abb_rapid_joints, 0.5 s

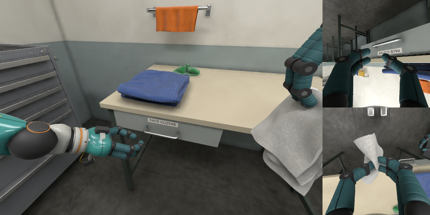R joints 103 62 -93 110 104 -69 -25, 426 -139 978, 1 11 -99, 0 99 11, 4, tips 0 -11 143, 12 10 144, -12 11 145. L joints 36 65 -73 105 -35 -16 1, 457 195 755, 68 -52 -52, 66 74 11, 26, tips 0 22 146, 12 -21 147, -12 -21 147. Torso joints 486. Base. Head 17 32. Camera 194 27 1065, 81 25 -52, 29 -96 0
T_ROB_R: MoveAbsJ [103.1,61.8,-92.8,109.6,104.0,-68.8,-24.7], vmax, fine, tool0;
T_ROB_R: g_MoveTo 3.6;
T_ROB_R: Set_thumb [0.0,-10.5,143.2];
T_ROB_R: Set_index [11.5,9.7,144.2];
T_ROB_R: Set_middle [-11.5,10.6,144.9];
T_ROB_L: MoveAbsJ [35.9,64.8,-73.0,105.2,-35.0,-16.4,0.9], vmax, fine, tool0;
T_ROB_L: g_MoveTo 25.7;
T_ROB_L: Set_thumb [0.0,21.9,145.6];
T_ROB_L: Set_index [11.5,-21.1,146.7];
T_ROB_L: Set_middle [-11.5,-20.7,146.7];
Set_torso [486.0];
Set_base [0.0,0.0,0.0];
Set_head [17.1,31.6];

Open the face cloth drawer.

T_ROB_R: MoveAbsJ [103.1,61.8,-92.8,109.6,104.0,-68.8,-24.6], vmax, fine, tool0;
T_ROB_R: g_MoveTo 0.0;
T_ROB_R: Set_thumb [0.0,12.6,130.1];
T_ROB_R: Set_index [11.5,-6.5,136.5];
T_ROB_R: Set_middle [-11.5,-8.0,136.7];
T_ROB_L: MoveAbsJ [44.9,60.5,-84.2,104.8,-29.4,-30.7,-12.0], vmax, fine, tool0;
T_ROB_L: g_MoveTo 27.9;
T_ROB_L: Set_thumb [0.0,23.1,145.6];
T_ROB_L: Set_index [11.5,-21.6,147.0];
T_ROB_L: Set_middle [-11.5,-21.4,146.7];
Set_base [-0.1,0.0,0.0];
